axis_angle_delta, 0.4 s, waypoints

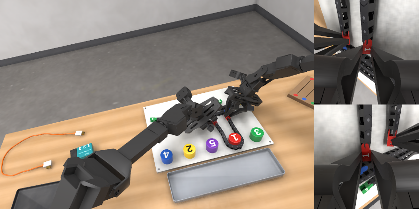R 429 -181 16, 7 56 -83, 5 83 56, 12. L 421 -115 21, 22 -61 -76, 3 79 -62, 12. Camera 1 141 635, 68 -11 -72, -29 -95 -13

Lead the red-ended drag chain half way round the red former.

right position: 0.0 0.5 -0.1; rotation: -0.15 -0.07 0.99 0.4; gripper: 0.9
left position: 0.0 -0.5 0.0; rotation: -0.87 0.05 0.48 0.1; gripper: 0.9
